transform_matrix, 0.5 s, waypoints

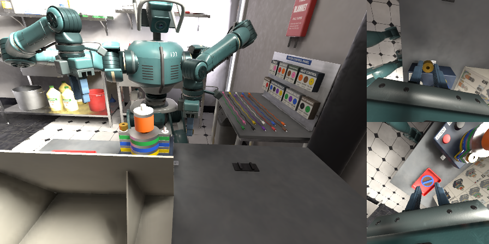R 371 -302 1060, 0 0 -100, 78 63 0, 34. L 462 34 948, 1 0 -100, 92 -39 1, 26. Base. Camera 969 -168 1253, -84 29 -45, 31 95 5
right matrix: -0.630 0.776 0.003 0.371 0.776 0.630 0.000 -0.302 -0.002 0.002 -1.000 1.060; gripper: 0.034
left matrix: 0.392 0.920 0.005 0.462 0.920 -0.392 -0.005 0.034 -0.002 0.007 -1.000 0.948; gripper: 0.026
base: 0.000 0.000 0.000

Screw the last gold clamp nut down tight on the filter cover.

left matrix: 0.819 0.574 0.000 0.490 0.574 -0.819 -0.006 -0.048 -0.004 0.004 -1.000 1.023; gripper: 0.000
